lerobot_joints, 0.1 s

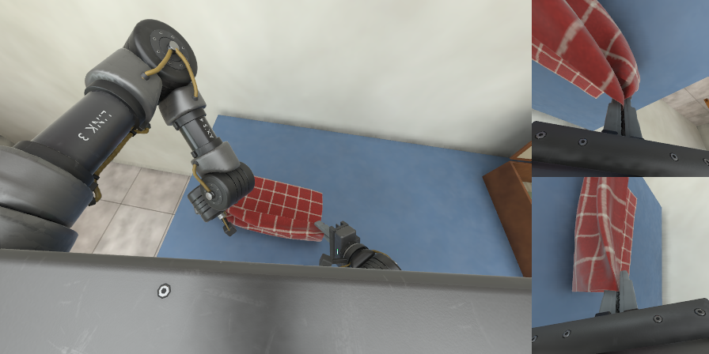R joints 6 47 -88 134 50 -40 -72, 317 -147 125, 68 44 -58, 57 17 80, 2. L joints 90 -6 -140 130 -74 -41 70, 381 164 135, 39 14 -91, -34 94 0, 2. Torso joints 835. Base. Head 3 60. Camera 117 4 754, 50 3 -87, 5 -100 0
{"right_j1.pos": 6.2, "right_j2.pos": 47.1, "right_j3.pos": -87.7, "right_j4.pos": 134.3, "right_j5.pos": 50.2, "right_j6.pos": -40.3, "right_j7.pos": -71.9, "right_grip.pos": 2, "left_j1.pos": 90.0, "left_j2.pos": -6.0, "left_j3.pos": -139.9, "left_j4.pos": 129.5, "left_j5.pos": -74.2, "left_j6.pos": -41.1, "left_j7.pos": 69.6, "left_grip.pos": 2, "t1.pos": 835.4, "forward.pos": 0.0, "left.pos": 0.0, "turn_left.pos": 0.0, "pan.pos": 2.9, "tilt.pos": 60.1}

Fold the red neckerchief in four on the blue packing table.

{"right_j1.pos": 2.2, "right_j2.pos": 45.7, "right_j3.pos": -87.7, "right_j4.pos": 133.9, "right_j5.pos": 53.0, "right_j6.pos": -37.7, "right_j7.pos": -76.2, "right_grip.pos": 3, "left_j1.pos": 88.6, "left_j2.pos": -5.4, "left_j3.pos": -140.1, "left_j4.pos": 131.3, "left_j5.pos": -73.8, "left_j6.pos": -41.8, "left_j7.pos": 70.3, "left_grip.pos": 0, "t1.pos": 835.4, "forward.pos": 0.1, "left.pos": 0.0, "turn_left.pos": 0.0, "pan.pos": 2.9, "tilt.pos": 60.1}
